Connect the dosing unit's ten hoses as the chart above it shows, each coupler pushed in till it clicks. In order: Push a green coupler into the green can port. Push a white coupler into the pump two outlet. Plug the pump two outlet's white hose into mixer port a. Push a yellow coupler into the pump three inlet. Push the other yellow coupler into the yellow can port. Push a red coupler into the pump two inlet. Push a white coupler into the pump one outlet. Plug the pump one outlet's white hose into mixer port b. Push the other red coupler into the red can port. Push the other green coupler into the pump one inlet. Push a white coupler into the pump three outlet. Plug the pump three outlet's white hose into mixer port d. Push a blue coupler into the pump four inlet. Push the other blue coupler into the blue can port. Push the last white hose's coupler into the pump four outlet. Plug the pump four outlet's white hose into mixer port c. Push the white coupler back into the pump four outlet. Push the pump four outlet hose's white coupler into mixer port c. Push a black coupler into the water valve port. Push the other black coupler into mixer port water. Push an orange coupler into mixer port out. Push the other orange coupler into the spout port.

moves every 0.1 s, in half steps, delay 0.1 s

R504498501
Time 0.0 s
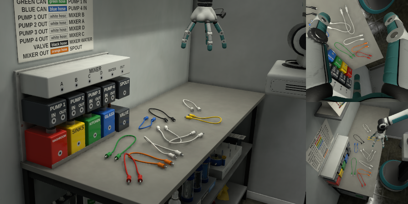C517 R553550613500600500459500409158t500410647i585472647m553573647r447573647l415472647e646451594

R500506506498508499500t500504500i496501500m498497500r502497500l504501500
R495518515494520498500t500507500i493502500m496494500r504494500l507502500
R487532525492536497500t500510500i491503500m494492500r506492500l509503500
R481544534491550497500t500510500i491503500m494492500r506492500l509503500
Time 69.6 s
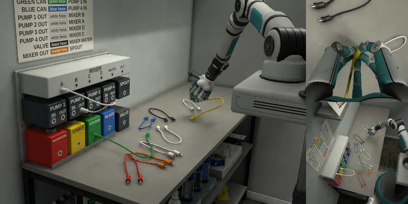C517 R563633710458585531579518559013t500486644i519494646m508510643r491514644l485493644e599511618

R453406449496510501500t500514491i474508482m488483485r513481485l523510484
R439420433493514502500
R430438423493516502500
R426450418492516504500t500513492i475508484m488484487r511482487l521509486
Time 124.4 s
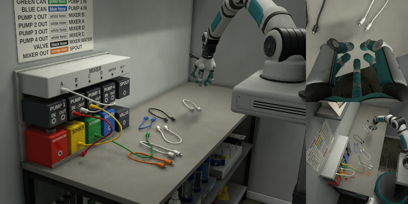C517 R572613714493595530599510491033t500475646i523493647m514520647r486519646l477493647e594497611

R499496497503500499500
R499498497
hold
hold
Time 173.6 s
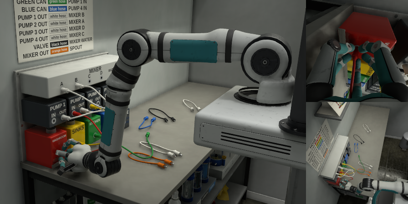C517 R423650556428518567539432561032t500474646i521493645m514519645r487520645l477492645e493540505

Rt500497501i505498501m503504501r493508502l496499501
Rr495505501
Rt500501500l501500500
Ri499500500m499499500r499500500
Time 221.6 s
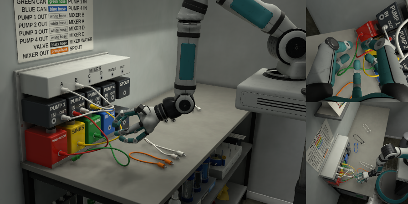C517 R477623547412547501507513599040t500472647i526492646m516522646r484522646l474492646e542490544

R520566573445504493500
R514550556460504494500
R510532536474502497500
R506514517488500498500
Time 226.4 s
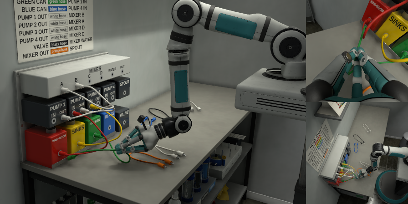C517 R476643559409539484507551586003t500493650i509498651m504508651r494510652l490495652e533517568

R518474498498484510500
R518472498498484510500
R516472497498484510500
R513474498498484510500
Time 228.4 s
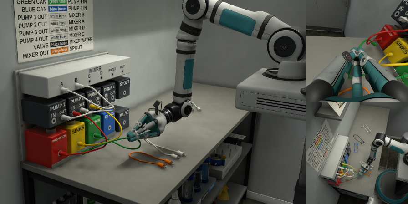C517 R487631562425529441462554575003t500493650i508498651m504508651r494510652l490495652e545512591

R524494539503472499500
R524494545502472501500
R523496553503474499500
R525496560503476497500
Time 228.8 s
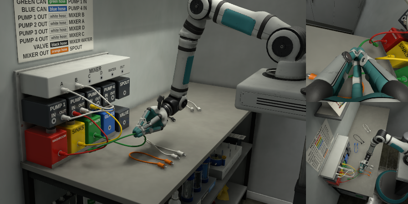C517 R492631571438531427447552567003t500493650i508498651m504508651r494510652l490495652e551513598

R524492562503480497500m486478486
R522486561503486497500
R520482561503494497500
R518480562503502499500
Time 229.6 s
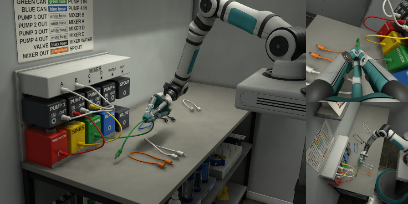C517 R501625598444535424444552565003t500493650i508498651m504508651r494510652l490495652e563511610

R513478552502508501500
R511484540502506501500
R507490522500504500500
hold
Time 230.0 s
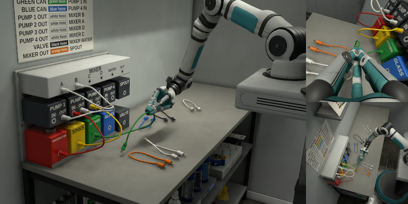C517 R503621609440535428448551568003t500493650i508498651m504508651r494510652l490495652e568509613

hold
hold
hold
hold
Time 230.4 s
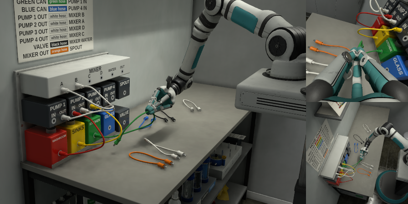C517 R503621609440535428448552568003t500493650i508498651m504508651r494510652l490495652e569509613

hold
R503498497
hold
R503498499
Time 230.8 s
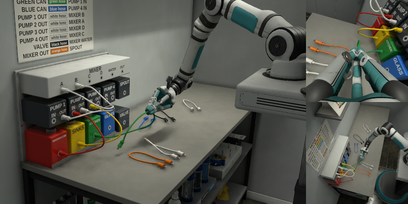C517 R503621609440535428448552568003t500493650i508498651m504508651r494510652l490495652e569509613

hold
hold
hold
hold
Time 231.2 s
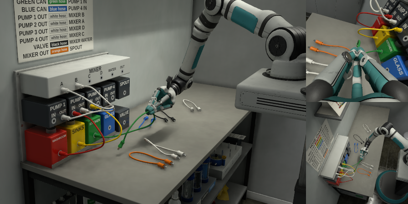C517 R503621609440535428448552568003t500493650i508498651m504508651r494510652l490495652e569509613

hold
hold
hold
hold
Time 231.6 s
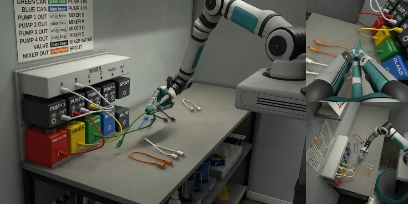C517 R503621609440535428448552568003t500493650i508498651m504508651r494510652l490495652e569509613

hold
hold
hold
hold
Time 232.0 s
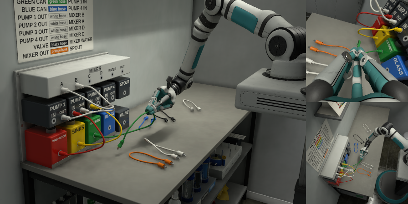C517 R503621609440535428448552568003t500493650i508498651m504508651r494510652l490495652e569509613

hold
R493482506499512497500
R485464512495524496500
R482454515493530495500
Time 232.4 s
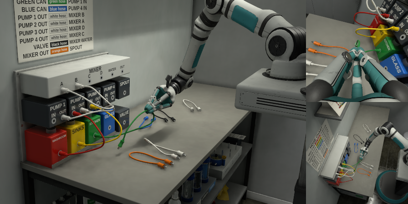C517 R501618610436535432453553571003t500493650i508498651m504508651r494510652l490495652e569508613

R482456515491534497500
R487464512488536498500
R495476509487538500500
R503488503487542502500
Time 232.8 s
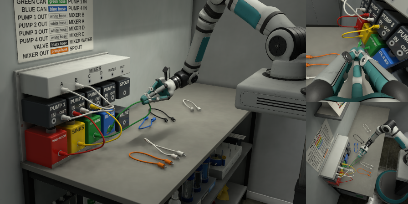C517 R497610613421532448474560576003t500493650i508498651m504508651r494510652l490495652e572499609

R508496501487544502500
R511502498489546502500
R514506497492548499500
R515508495495546496500
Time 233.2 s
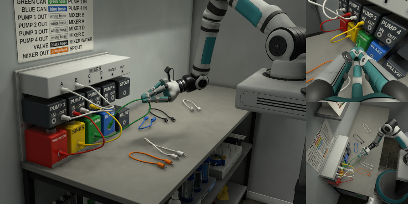C517 R498610614407528475500567575003t500493650i508498651m504508651r494510652l490495652e573495607

R515508495498542495500
R515508495503540492500
R515508495506540489500
R512508496509536488500
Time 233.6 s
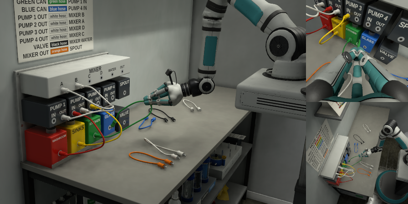C517 R501612614405532505526566570003t500493650i508498651m504508651r494510652l490495652e569492602

R512506496511534487500
R512506496511532487500
R512506496511532487500
R513508494509532488500
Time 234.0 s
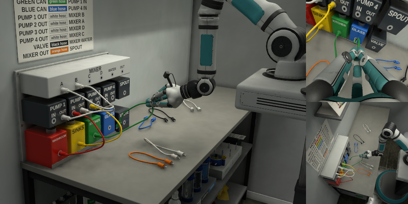C517 R503615614414540531550557565003t500493650i508498651m504508651r494510652l490495652e562488593

R512510491505532491500
R510510489500534494500
R511510487498536495500
R513512488498538499500
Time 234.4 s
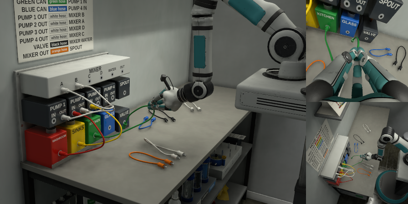C517 R505617613427544552568552552003t500493650i508498651m504508651r494510652l490495652e554488581

R511512487497538501500
R509512486497538503500
R509510486498540506500
R511512487499542508500
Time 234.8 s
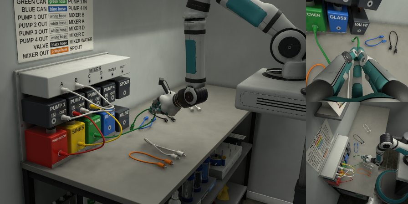C517 R508620610443545569579554529003t500493650i508498651m504508651r494510652l490495652e546490568

R510512489498544510500
R510514489497544514500
R509514486496544516500
R508520484494544517500
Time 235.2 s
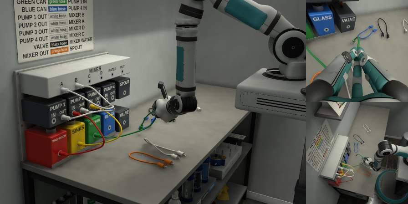C517 R510623608465542584579562502003t500492650i508498651m504508651r494510652l490495652e540495556

R507526481492542516500
R506538477487534512500
R503546474484524509500
R502552471481514506500
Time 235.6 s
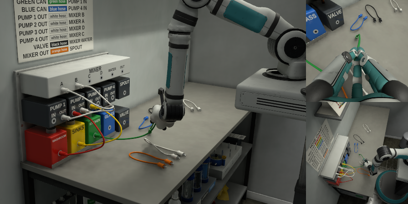C517 R511631603484546587569569476003t500492650i508498651m504507651r494510652l490495652e536500548

R502552471482508504500
R500552470482508504500
R500552470480508503500
R501544475482506502500
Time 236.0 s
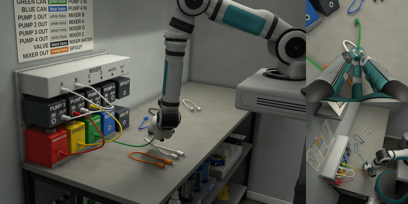C517 R511643596489557581564567462003t500492650i509498651m504507651r494510652l490495652e534506545

R502536482487504502500
R502520490
hold
hold
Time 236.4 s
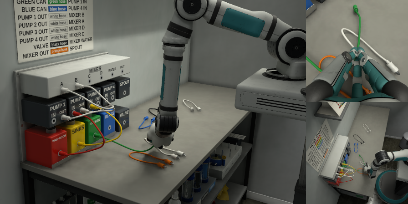C517 R511650592490563577562564455003t500492650i508498651m504507651r494510652l490495652e532510544

hold
hold
hold
R503498503
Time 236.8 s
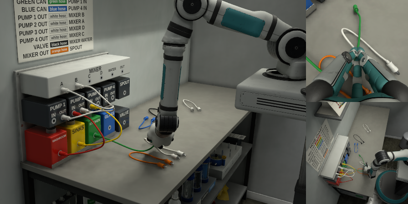C517 R511650592490563577562564455003t500492650i508498651m504507651r494510652l490495652e532510544

hold
hold
hold
Rt500515490i479506488m488482488r513479487l523509487
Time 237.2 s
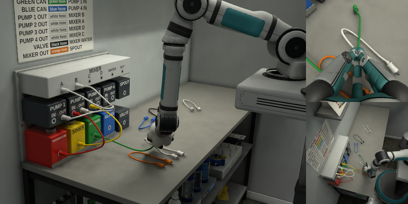C517 R511650592490563577562564455003t500492650i508498651m504507651r494510652l490495652e532510544

Rt500502496i493501495m497494495r504491494l508505494
Rt500488497i510496496m507509496r494505495l491499495
Rt500482498i513495496m511514497r492508495l487497496
Rt500483499i517494499m511515496r487516497l479495497
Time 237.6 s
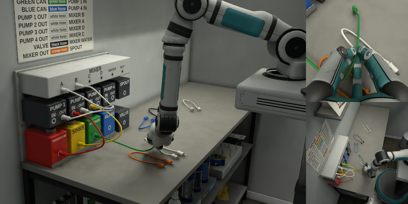C517 R511650592490563577562564455010t500487647i512496649m507509648r492511649l487495649e532510544

Rt500491500i510497499m507510499r492510498l487497498
Rr497504499l495499499
Rm501501500l501500499
R502496501l502500500
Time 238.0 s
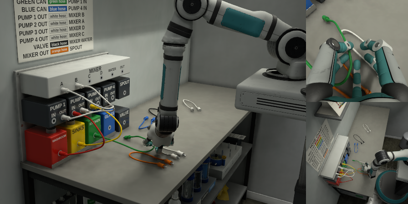C517 R511650592490563577562564455037t500474647i524492647m515521647r484522646l473492647e532510544

R502492501
R504486501
R504478501
R502466501
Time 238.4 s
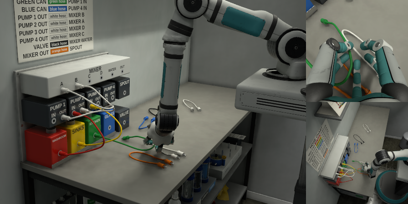C517 R511648592490563577562564455037t500474647i524492647m515521646r484521646l474491647e533508544

R502456501
R502450501
R502448501l502501499
R504460501
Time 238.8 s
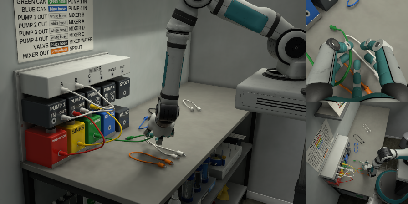C517 R511639592490563577562564455037t500474647i524492647m515521646r484521646l474492647e536500544

hold
hold
Rl500500501
R502498501
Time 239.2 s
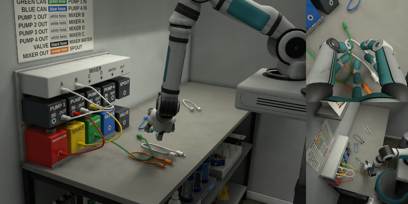C517 R511635592490563577562564455037t500474647i524492647m515521646r484521646l476492646e539496544

hold
hold
Rl500500499
hold
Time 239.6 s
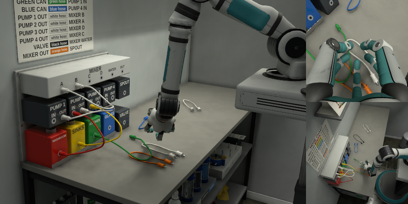C517 R511635592490563577562564455037t500474647i524492647m515521646r484521646l475492647e539496544

hold
R500486506498498495500t500501499i499500499
R493472512494494487500t500505498i494502497m497496498r503496498l505501498
R491460518492492480500t500502500i499500500m499499500r500499500l501500500
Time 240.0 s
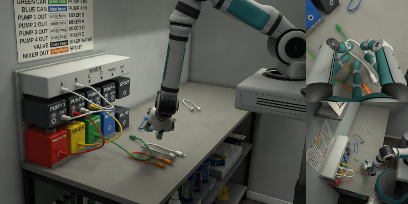C517 R510633593491564576565562455036t500474646i523492646m515521646r485521646l476492646e539495545

R487454523489488477500t500501500i499501500m499499500r501499500l501500500
R480458531486484474500t500504499i494502498m496495498r504495498l506502498
R474468537485482471500t500499501i502500501m500500501r500500501l499500501
R468488546482480472500t500498501i503499501m501501501
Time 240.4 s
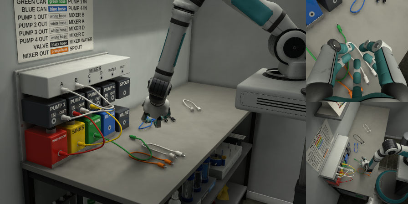C517 R506625599496572569579544458027t500478646i519494645m513517645r487518645l480493645e546486551

R464504551482478474500
R463512555481474476500t500499500
R463516555482472479500
R465518555483470481500
